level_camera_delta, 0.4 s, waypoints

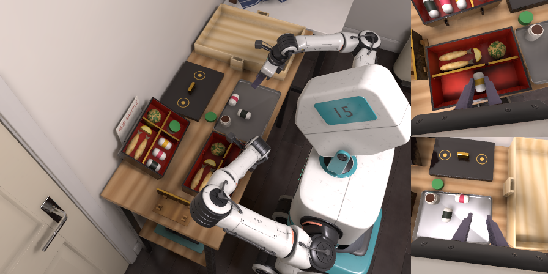R 171 1196 988, -31 94 16, 47 0 88, 41. L 51 1252 612, -29 94 17, 51 1 86, 28. Camera 1294, -3 85 52, 100 3 0

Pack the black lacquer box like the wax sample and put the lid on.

R500500500 L500512500500500500506
